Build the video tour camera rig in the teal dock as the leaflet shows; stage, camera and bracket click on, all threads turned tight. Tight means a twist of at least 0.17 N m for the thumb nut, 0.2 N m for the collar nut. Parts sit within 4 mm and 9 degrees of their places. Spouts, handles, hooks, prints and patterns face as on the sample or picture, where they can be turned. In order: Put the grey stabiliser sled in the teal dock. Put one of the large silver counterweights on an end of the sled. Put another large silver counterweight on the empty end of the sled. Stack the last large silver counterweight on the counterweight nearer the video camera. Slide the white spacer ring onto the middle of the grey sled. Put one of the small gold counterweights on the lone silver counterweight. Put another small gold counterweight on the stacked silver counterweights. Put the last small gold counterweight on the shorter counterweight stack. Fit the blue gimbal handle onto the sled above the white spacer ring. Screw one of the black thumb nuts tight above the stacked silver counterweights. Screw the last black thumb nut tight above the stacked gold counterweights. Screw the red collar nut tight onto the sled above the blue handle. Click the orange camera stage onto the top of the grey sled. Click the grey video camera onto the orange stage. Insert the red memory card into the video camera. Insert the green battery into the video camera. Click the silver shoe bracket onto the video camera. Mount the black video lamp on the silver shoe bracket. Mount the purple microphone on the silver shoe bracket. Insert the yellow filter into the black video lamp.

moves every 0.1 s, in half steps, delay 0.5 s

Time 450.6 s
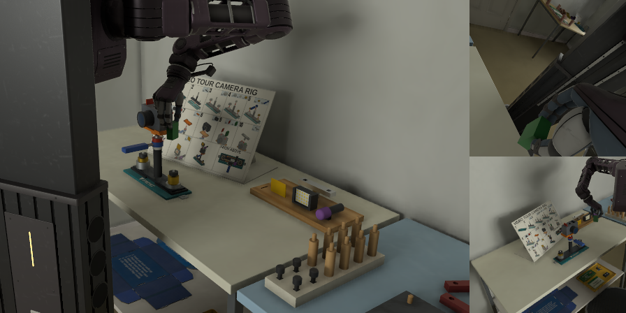C520 R455597582500600499451499413025t512519604i520556605m506557605r492535548l482534544e517530573

R470486590500532500500
R480514563501528502500
R489528532503520501500
R496520509
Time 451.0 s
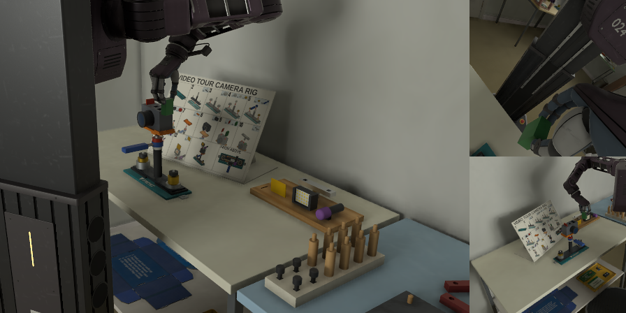C520 R449586603499600499436499423025t512519604i520556605m506557605r492535548l482534544e511521583

hold
Rt503517496m499492498r499501499l500501499
hold
hold
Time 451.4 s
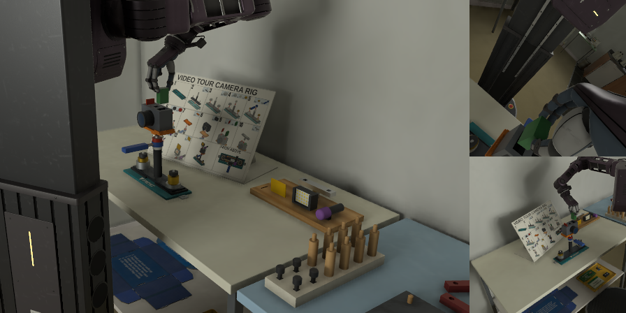C520 R445585619499600499422499438025t512519604i520556605m506557605r492535548l482534544e505521591

hold
Re498492501
R496498498
R496498498
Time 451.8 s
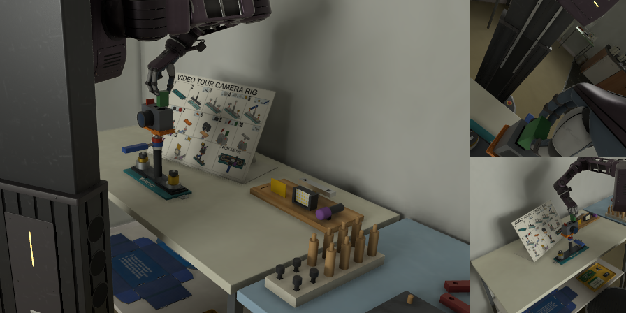C520 R445587619499600500420499440025t513519604i520556605m506557605r492535547l482534543e505523591

hold
hold
R497506499502496499500
R495512499502492499500
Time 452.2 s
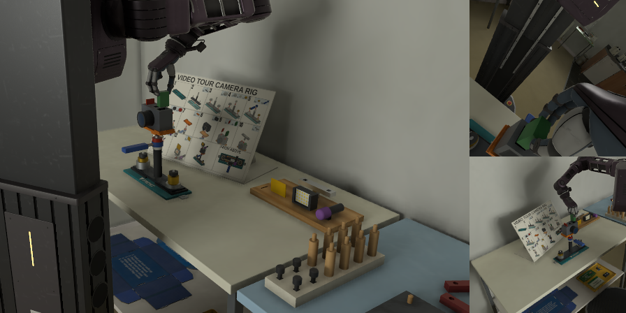C520 R445587619499600500420499440025t514519604i520556605m505556605r491536547l482535543e505522591

R495514499t501518495i499491498r500501500
R496512500
R497508499
hold
hold
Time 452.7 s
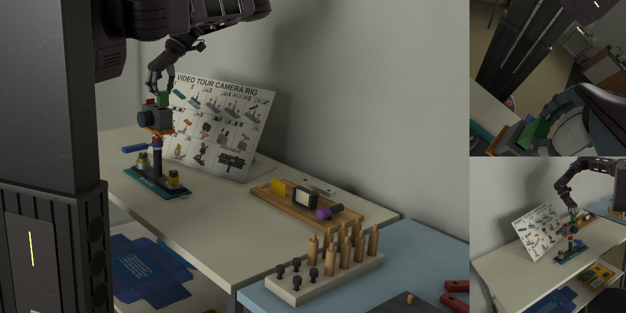C520 R445587619499600501421500439025t514519604i520556605m505556605r491536547l482535543e505522591

hold
R497512499t502527491i498486496m499488495
R497522499t504537483i497480493m499482492
R497530499t504538482i497480492
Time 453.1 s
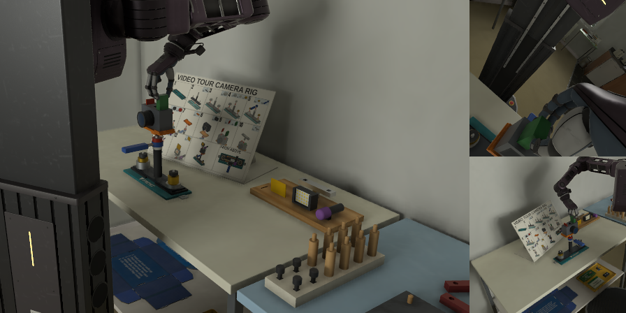C520 R444590619499600501422500437025t513519604i521556606m505557605r491536547l482535543e504523592

R497532499t505539481i496479492m499481491
R497530499
R497524499
R497514499
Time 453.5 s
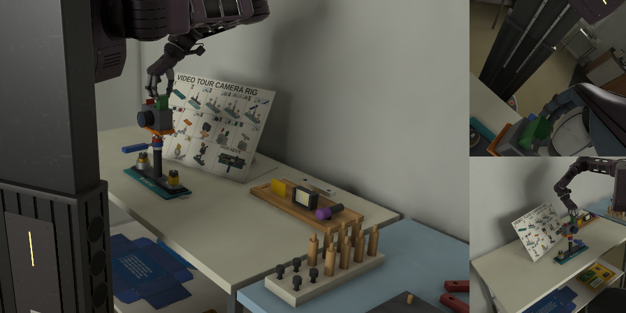C520 R444590619499600501422500437025t513520604i521556606m505557605r491536547l482535543e504524592

hold
hold
R497504499t503538482i499478492
R497502499t502530488i499483494m502486494
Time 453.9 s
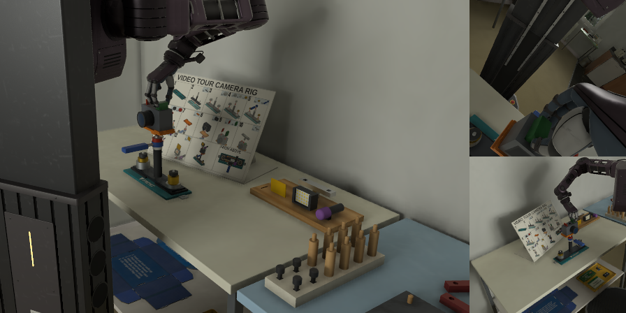C520 R444596619500600501422500437023t513521604i519556606m503556605r491536547l482535543e503527593

Rt500511498i500494499m501495499
R497502499t500499500i500501500m500501500
Rt500497500i500503500m499503500
Rt500496500i499506500m499505500
Rt500490500i500513500m500514500r500498502l500500502
Ri501510500m503510500r500499502l500499502
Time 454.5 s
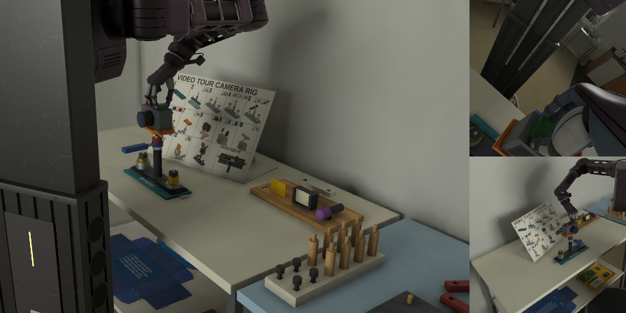C520 R444596619500600501423500437023t513520604i518556606m502555605r491536547l482535543e503528593

R497498499t500495500i502506500r500498505l501498505
Rm503501500r500499503l500499503
Rt500501500
R497496499r500500502l500500501
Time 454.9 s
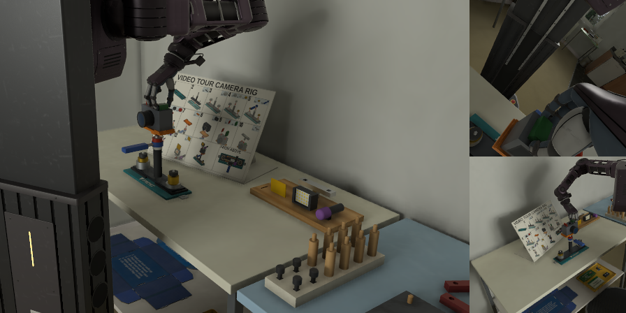C520 R444597619500600501422500437032t513516605i518561606m501559605r491536547l482535543e503528593

R497484499t500501500l501500501
R500470500500502500500t500501500r500500504l501500503e502476496
R507460500500512500500i500499500r500500502l500500501
R519458500499524498500i500501500r500500502l500500502
R527470502500534500500i500499500
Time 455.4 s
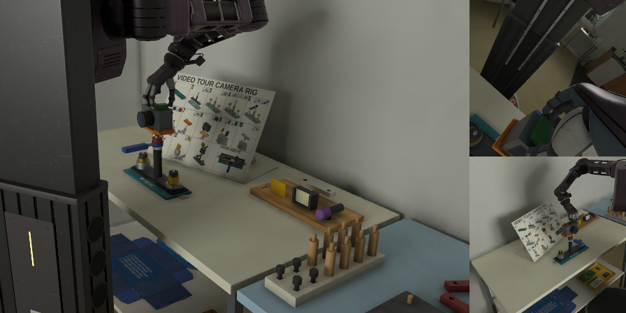C520 R444597619499600501422500437047t513509605i519569606m505568605r491534551l482533547e503528593

R532482502500538500500t500501500
R533494501500540500500t500506499i500497499m500497499l501500500
R534498503499540498500t500501500i500500499m501500500e528490457
R533500504499540498500i501500500m501500500
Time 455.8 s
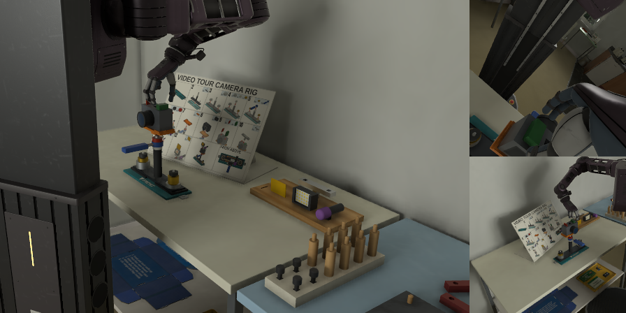C520 R445592619500600501421500439046t513510605i520569606m505568605r492534555l482533549e504524592

R533500504500540500500
R533498504500542500500i500499500
R533500501500540500500t500501500
R532500502500540500500t500501500m500499500
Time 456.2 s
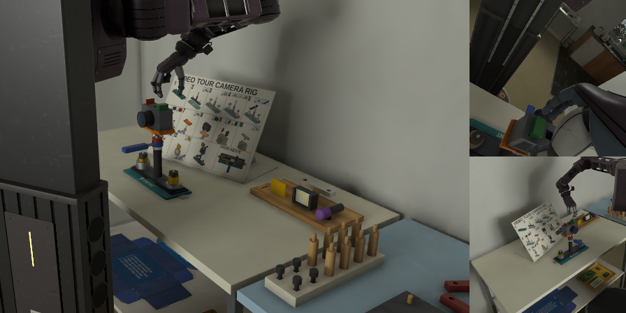C520 R451588620500600501408500460044t513511605i520568606m505568605r492534555l482533550e511522584

R533500504500540500500e517492459
R533500504500540500500e516492460
R533500504500540500500t500501500e514492461
R534502503500540500500
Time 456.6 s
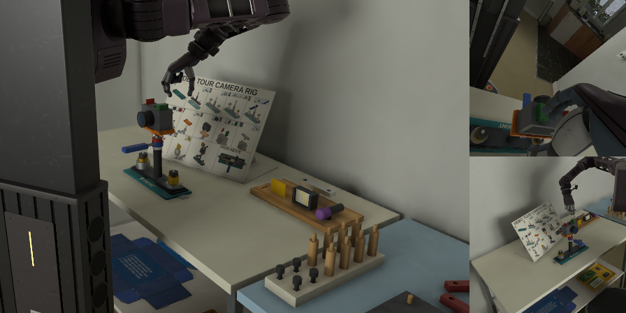C520 R458588621500600500401500487044t513512605i520568605m506568605r492534555l482533550e516521575

R534502503500540500500
R533506501500540500500i500499500m500499500
R532506502500540500500
R527512502500536500500e507510473
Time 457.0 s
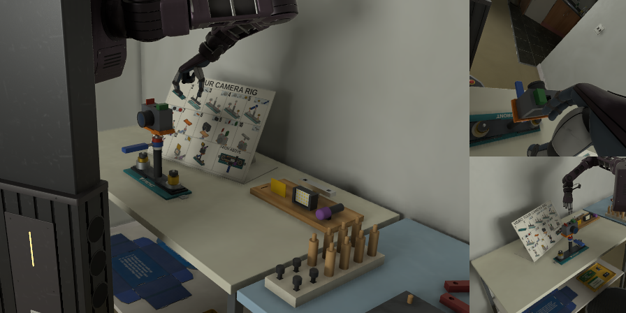C520 R465588621500600500401500515042t513512605i520567605m506567605r492534555l482533550e519520567

R523518503500530500500e505512481
R513514502e503510489
R504506500499506498500e501504497
R498500501
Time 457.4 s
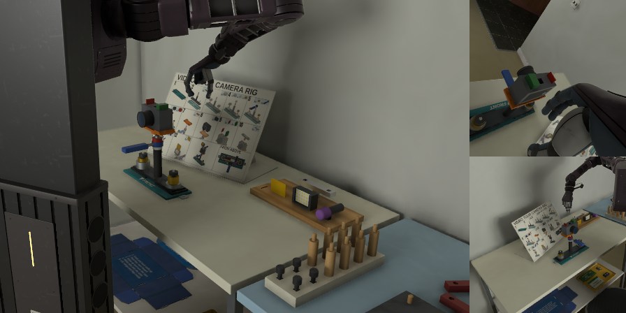C520 R473589622500600500409500542041t513513605i520566605m506567605r492534555l482533550e521520560

hold
hold
hold
B500501499
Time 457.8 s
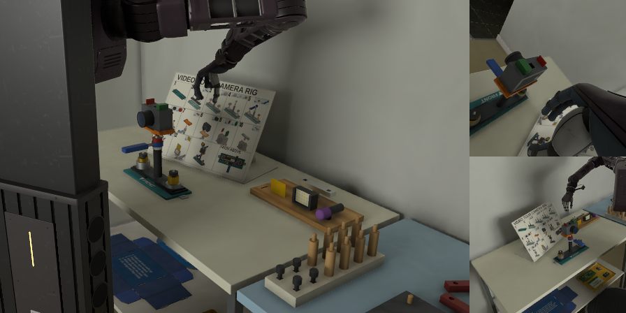C520 R478591622499600500419499559041t513513605i520566605m506566605r492534555l482533550e522521555

B503504492
B508511480
B514519465
B520527452
B525532441
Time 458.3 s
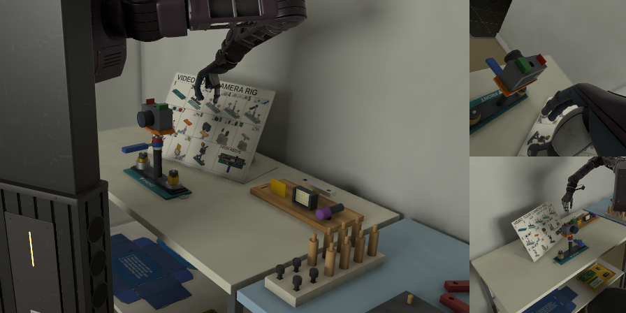C520 R478592622500600499419500559041t513513605i520566605m506566605r492534555l482533550e522521556

B528536433
B529537430
B530537429
B529536430
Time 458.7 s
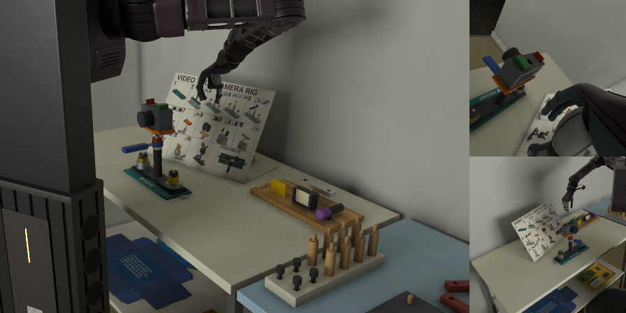C520 R480592622500600500423500564040t513513605i520566605m506566605r492534555l482533550e520521553

B527534435
B523530444
B518524455
B513517468
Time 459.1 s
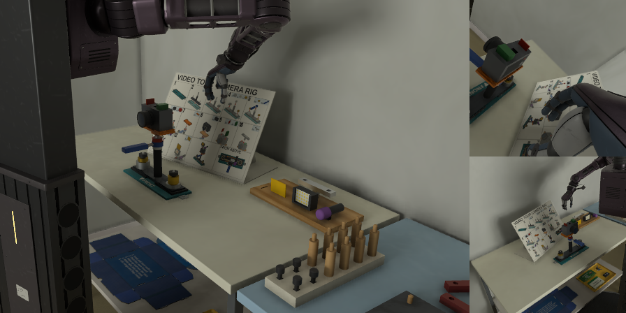C520 R485591623500600499437500577040t513513605i520566605m506566605r492534555l482533550e512521547

B507509483
hold
hold
hold
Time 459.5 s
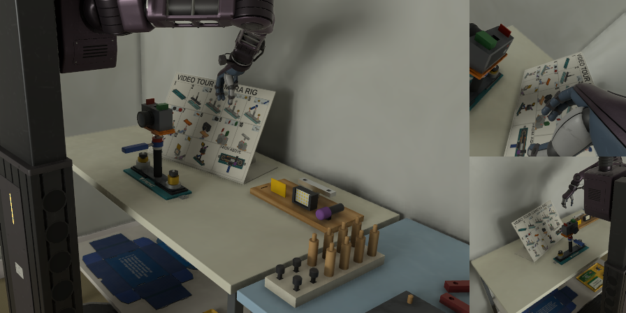C520 R491592622500600499453500588040t513513605i520566605m506566605r492534555l482533550e503521542

hold
hold
hold
hold
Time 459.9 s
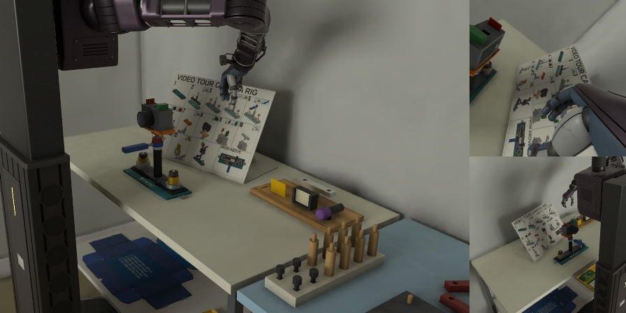C520 R493592621499600499459500591040t513513605i520566605m506566605r492534555l482533550e500521541

hold
R509486495500506500500
R523478491500514500500
R544492483500524500500e490512468
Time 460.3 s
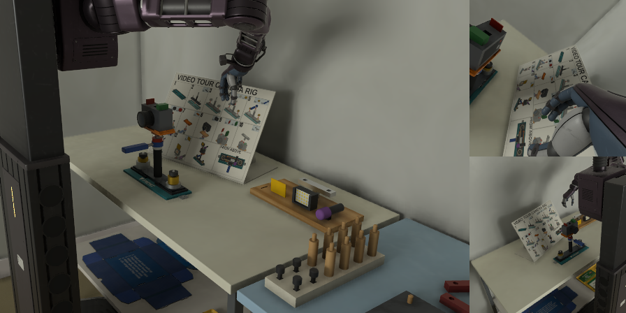C520 R493592621500600500459500591040t513513605i520566605m506566605r492534555l482533550e500521541

R562516475500534500500
R573532470499540498500
R575536469499540498500
R571536471499540498500
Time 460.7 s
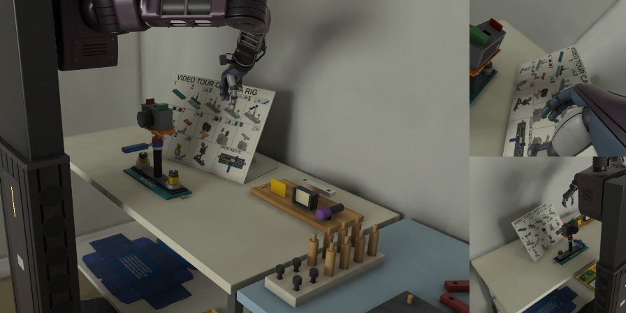C520 R494591621499600500460500592040t513513605i520566605m506566605r492534555l482533550e499521540

R571536471502540499500
R571536471502540499500
R575536469499540498500
R573534470499540498500
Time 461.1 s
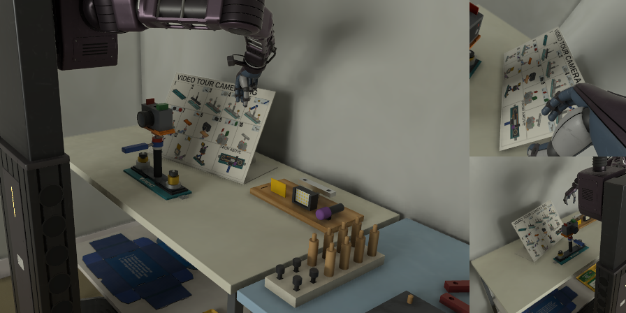C520 R505592616499600500480500598040t513513605i520566605m506566605r492534555l482533550e498523535

R573536470499542498500
R571538471499542498500
R571540471499540498500
R571542474501540497500e507530519
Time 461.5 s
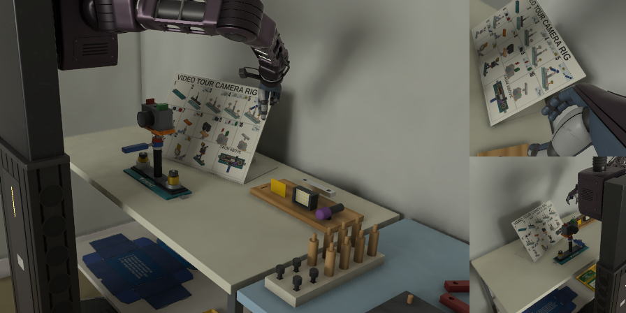C520 R520600610499600500507500600040t513513605i520566605m506566605r492534555l482533550e497527533

R566548474501540497500
R562556475499540498500
R560564476499540498500
R551580481499538498500
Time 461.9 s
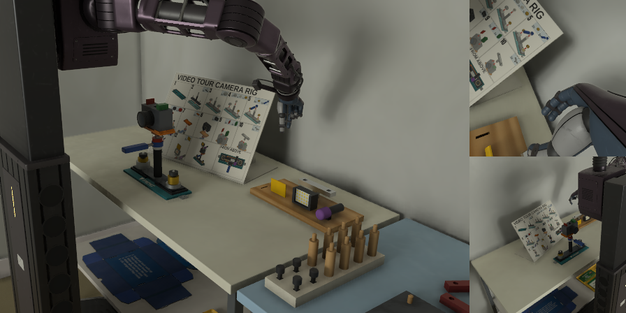C520 R534607604499600500535501594040t513513605i520566605m506566605r492534555l482533550e497529534

R542592484499536498500
R526586489500528500500
R511570496500520500500
R502540499
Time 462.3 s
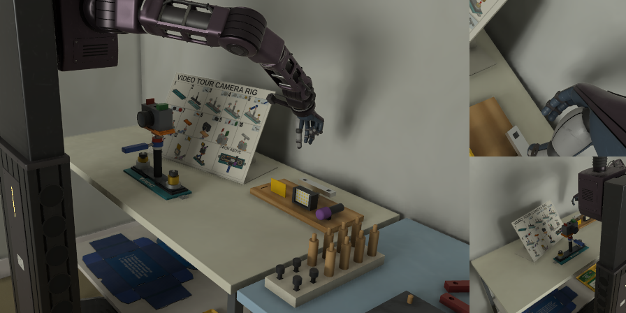C520 R548617598499600500559500581040t513513605i520566605m506566605r492534555l482533550e499535539

R498514501501504497500
R498500501
hold
hold
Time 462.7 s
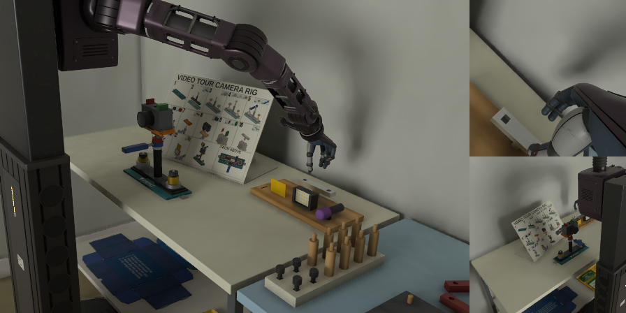C520 R557634594499600500576501565040t513513605i520566605m506566605r492534555l482533550e500546549

hold
hold
hold
R497496502
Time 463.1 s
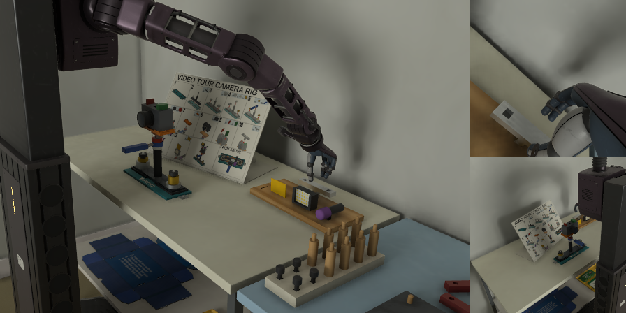C520 R558639594500600500579500561040t513513605i520566605m506566605r492534555l482533550e499550552

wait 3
R497516502
R497532502499500498500t500504500i500496500m500496500
R496538500t500506499i500497500m500497500
R497528499t500503500i500497500m500497500
R496516500t500508499i500497500m499496499r500500499
R496506500t500499500i500501500m499500500r500499500
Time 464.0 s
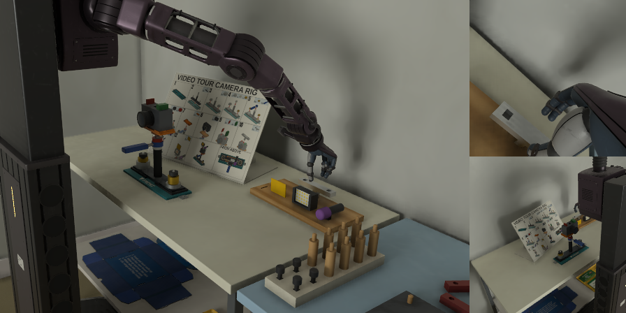C520 R558639594500600500579500561040t513513605i520566605m506566605r492534555l482533550e499550552

Rt500508498i500496499m500496499r500500499l500500499
R497498499t500502500i500496500m500496500r500500501l500500501
Rm500496501l500500501
Rt500501501i500497501m500497501l500500501
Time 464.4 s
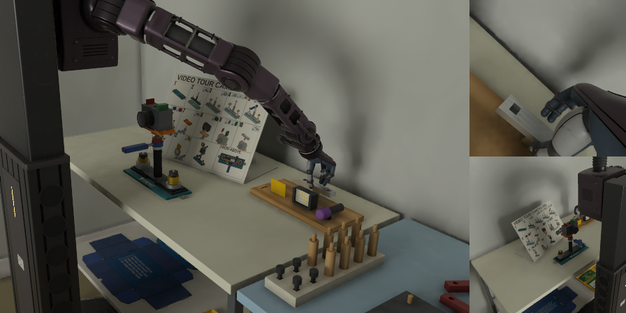C520 R558645595500600500579500561033t513517604i520563605m506563605r492534555l482533550e497558554

Ri500496501m500496501
Rt500498500i500496500m500495500
Ri500494500m500499500
Rt500507499i500497499m500498499r500500499l500500499
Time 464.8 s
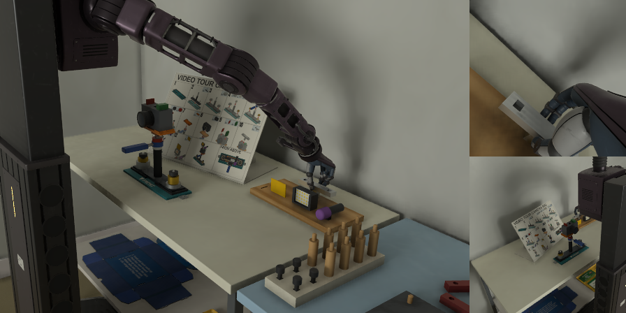C520 R558646595500600500579500561024t513522603i520559605m505559604r492534555l482533550e496559555

Rt501518496i499495498m500495497r500500497l500500498
Rt502526491i499491496m500490495
Ri498489496m500489495l501500498
Rt502523492i498488496m499488495r500500498l501501498
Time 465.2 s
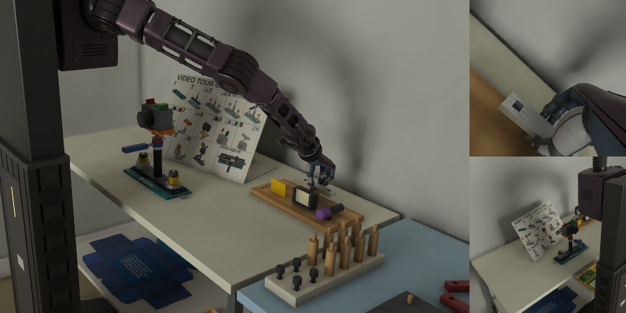C520 R558646594500600500579500561022t513521605i520556606m505555606r492534556l482533551e496559554

Rt502522492m499487495r500500498
Rr500500498l500500498
Rr500500498l500500498
hold
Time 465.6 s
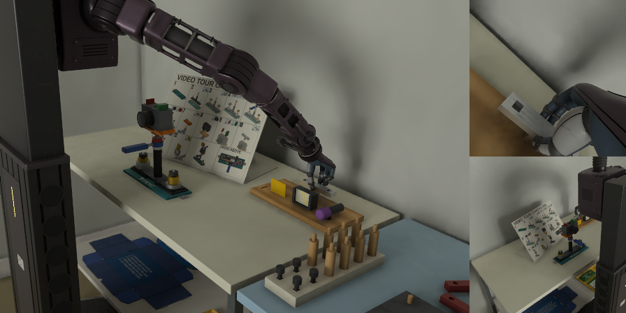C520 R558646594500600500579500561019t513523604i520555605m505555605r492534554l482533549e496559554

Rm499488495r500500498l500500498
R497494502
R497492502r500501498l500501498
R498486501
R497480499
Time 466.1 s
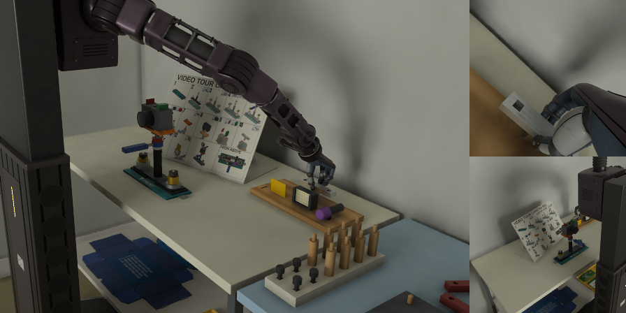C520 R558646594500600500579500561019t513524604i519555605m505555605r492534551l482534546e496559554

R496470500
R494458501500498500500r500501499l500501499
R480450505498490501500
R460446508498476501500e502452450
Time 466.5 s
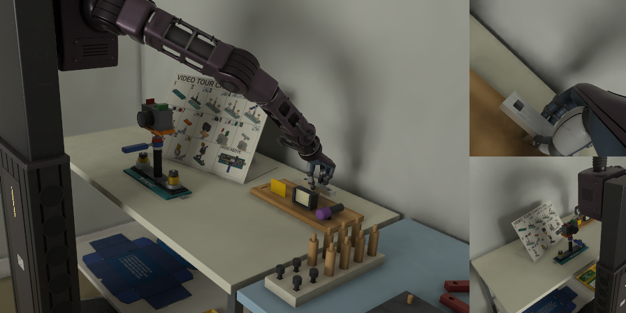C520 R558646595500600500579500561019t513524604i519555605m505555605r492534549l482534544e496558554

R444446512500466500500e493466434
R438452514500462500500
R436458518500460500500
R436462518500458500500
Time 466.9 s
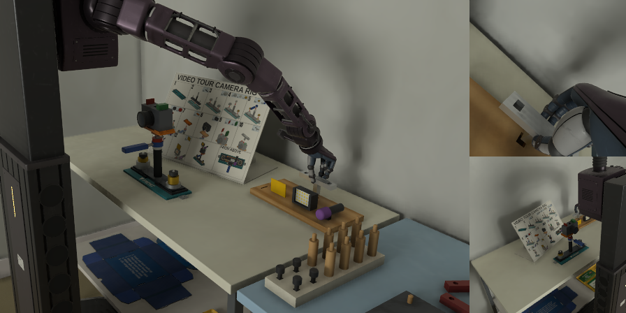C520 R558640595500600500579500562019t513524604i519555605m505555605r492535548l482535543e499552553

R436462518501458502500
R435462516501458502500
R437462515501460502500
R438462516500458500500
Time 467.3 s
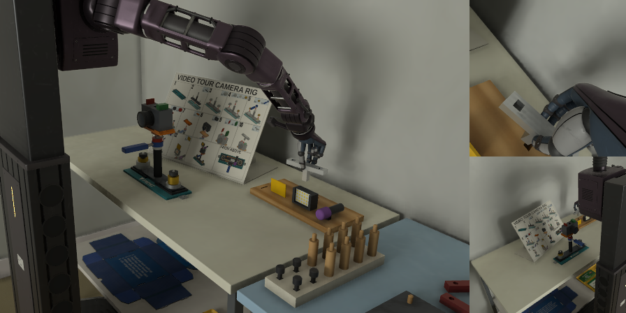C520 R548630597501600499563500578019t513524604i519555605m505555605r492536547l482536543e498544543

R438462516500458500500
R438462516500460500500
R439462515500460500500
R438462516501460502500
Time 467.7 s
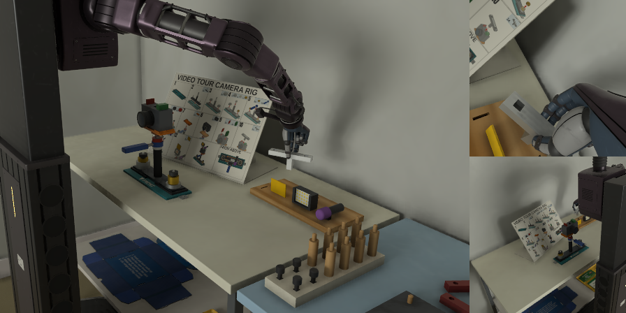C520 R536623600501600499539500592019t513524604i519555605m505555605r492536547l482536543e497541536

R438462516501460502500
R439464515498460501500
R440464517498460501500
R440464517500460500500e504484502
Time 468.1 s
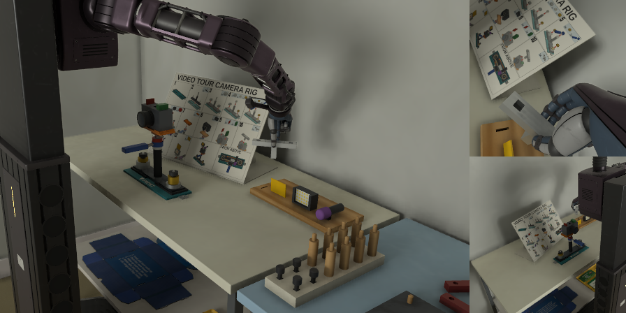C520 R525616603501600500512500599019t513524604i519555605m505555605r492536547l482536543e495539531

R439464515501460502500
R439464515500460500500
R439462515498460501500
R439462515500458500500
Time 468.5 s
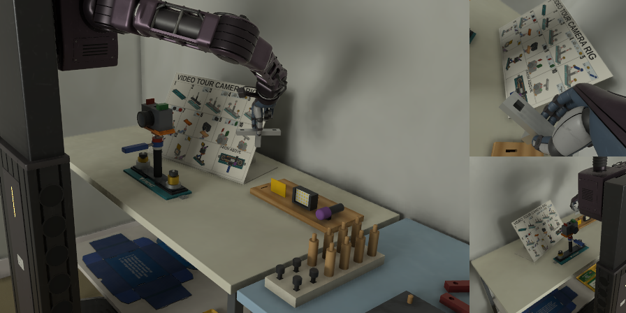C520 R513609606501600500485501599019t513524604i519555605m505555605r492536547l482536543e494537529

R439464515500460500500t501523491r499501499
R439464515500460500500
R439464515498460501500
R440464517499460503500
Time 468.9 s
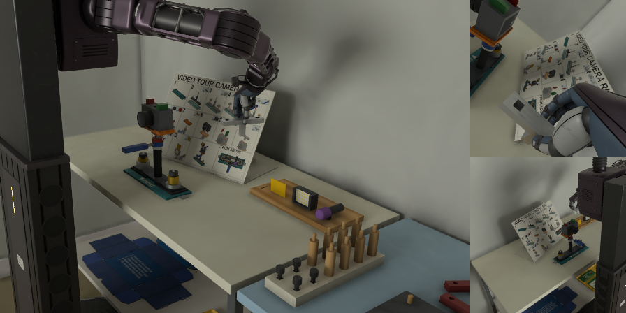C520 R501602609501600500458500591019t513524604i519555605m505555605r492536547l482536543e495535530

R440464517501460502500
R439464515500460500500
R439462515500458500500
R439462515500460500500e513486546
